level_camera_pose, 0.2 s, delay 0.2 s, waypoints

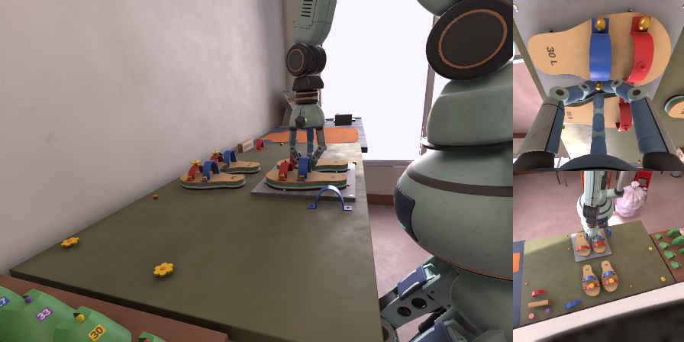R 125 190 681, 0 100 0, -64 0 77, 13, tips 0 -14 147, 13 7 147, -12 7 147. Base. Camera 254, -2 29 96, 100 8 0
R531548420500600500436500577013t500500500i500500500m500500500 B500500500

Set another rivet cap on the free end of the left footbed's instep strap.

R531550420500600500436500577009t500502498i498496499
